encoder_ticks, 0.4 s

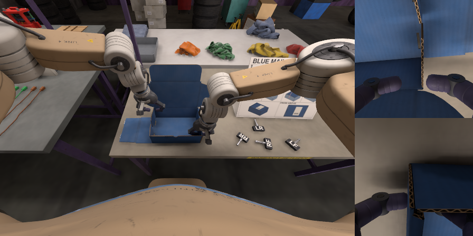R joints 93 10 -112 102 -66 -8 90, 359 -105 22, 9 5 -99, -1 100 5, 4, tips 0 -13 130, 0 8 129. L joints 102 13 -108 90 -67 2 72, 451 116 97, 17 -10 -98, 10 99 -8, 26, tips 0 21 130, 0 -21 131. Torso joints 490. Base. Head 0 55. Camera 95 1 549, 57 0 -82, 0 -100 0
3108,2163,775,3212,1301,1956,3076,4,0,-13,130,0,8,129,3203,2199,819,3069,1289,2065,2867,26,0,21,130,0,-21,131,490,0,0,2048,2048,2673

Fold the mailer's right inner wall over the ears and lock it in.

3091,2161,765,3198,1313,1946,3064,0,0,-1,123,0,-14,110,3124,2187,793,3025,1332,2010,2832,16,0,17,130,0,-16,131,500,0,0,2048,2048,2673
